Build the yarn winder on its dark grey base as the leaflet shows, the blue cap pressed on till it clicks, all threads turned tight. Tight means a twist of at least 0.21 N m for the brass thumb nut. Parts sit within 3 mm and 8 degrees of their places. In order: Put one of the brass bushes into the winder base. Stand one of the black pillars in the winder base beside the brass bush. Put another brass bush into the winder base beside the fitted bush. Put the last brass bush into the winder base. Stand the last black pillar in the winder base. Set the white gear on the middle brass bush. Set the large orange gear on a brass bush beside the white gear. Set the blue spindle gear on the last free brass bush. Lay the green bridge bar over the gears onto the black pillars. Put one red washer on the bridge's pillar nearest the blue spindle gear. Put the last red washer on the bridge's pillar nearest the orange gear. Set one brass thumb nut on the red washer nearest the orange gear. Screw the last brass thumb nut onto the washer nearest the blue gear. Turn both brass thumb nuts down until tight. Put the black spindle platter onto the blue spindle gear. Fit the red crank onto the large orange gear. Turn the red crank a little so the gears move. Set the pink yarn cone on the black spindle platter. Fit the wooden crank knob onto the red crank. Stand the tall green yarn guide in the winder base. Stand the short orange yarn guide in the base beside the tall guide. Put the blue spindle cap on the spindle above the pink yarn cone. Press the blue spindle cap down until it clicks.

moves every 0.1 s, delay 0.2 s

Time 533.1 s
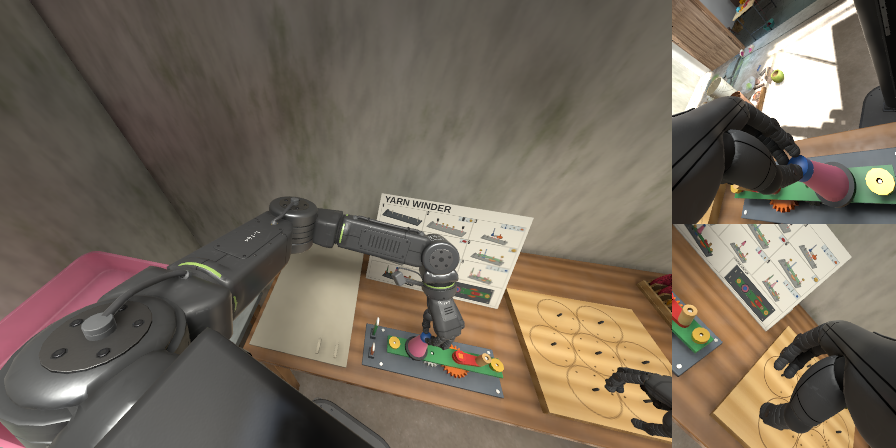C546 R623622261500600500507500600034t512516604i520562605m505562605r491534555l482533550e614545172 L552635293496600501470498595006t513470605i520452606m505451605r492466556l482467550e477581328

L498508500r500500499
L498510500
L498512500t499499500
hold
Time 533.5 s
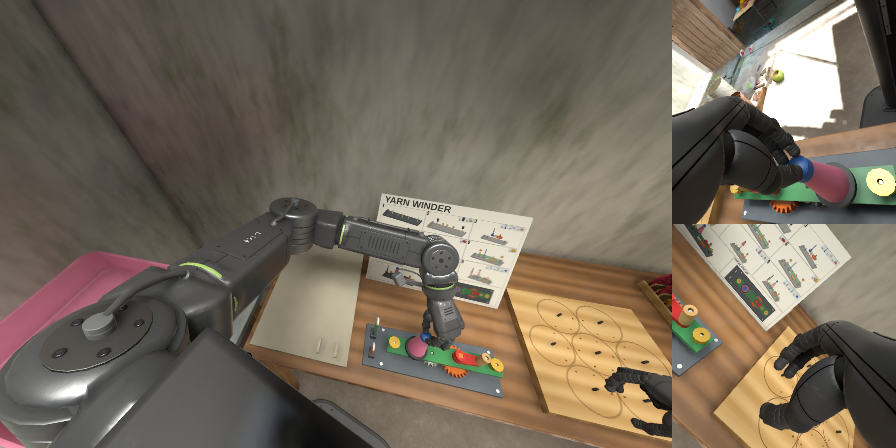C546 R623622261500600500507500600034t512516604i520562605m505562605r491534555l482533550e615545172 L552636294497600501470498595007t513471605i520452606m505452605r492466555l482468550e477582328

Lm501499501
Lt500497499
hold
Lt499496499
L498510501m500499502
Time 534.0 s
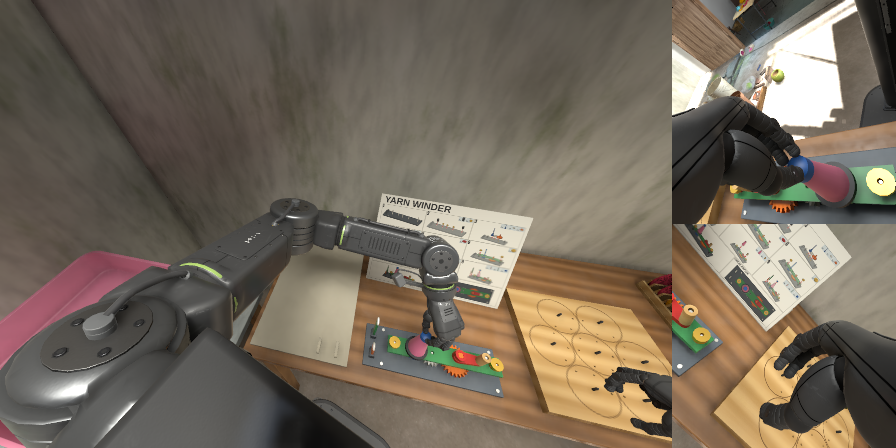C546 R623622261500600500507500600034t512516604i520562605m505562605r491534555l482533550e615545172 L552636294497600501470498595008t513472605i520452606m506452604r492466555l482468550e478582328

hold
L498500501t499495500
L498486500t499496500i500498500m500497503
L493472503500498500500t499503500i500492500m500490503
L486462507500494500500t499512500i500487500m500484501
L477464511500488500500t500519500i500484500m500484499
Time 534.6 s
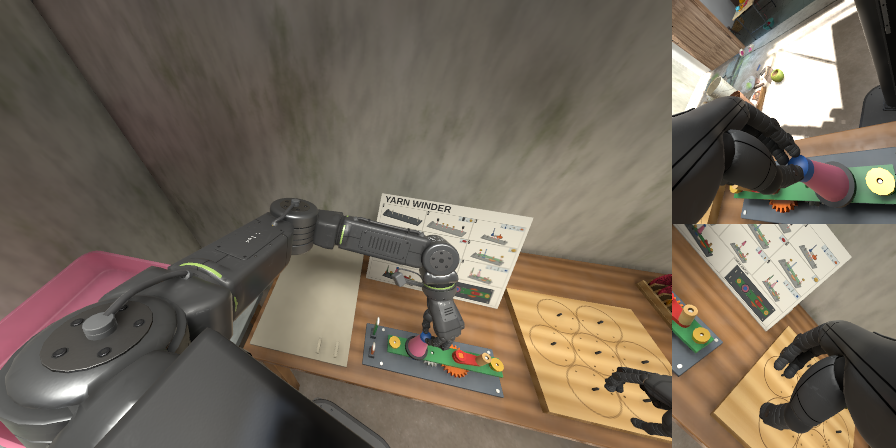C546 R623622261500600500507500600034t512516604i520562605m505562605r491534555l482533550e614545172 L552634294496600501470498595007t513469605i520451606m506449606r492466555l482468550e477581329

L473474513500481499500t500520499i500482499m500485498e460483514
L470483516500477499500t501517499i500485499m500488498e453488511
L468489518500474499500e449490508
L465491520499474499500i500496500m500496500e444491505
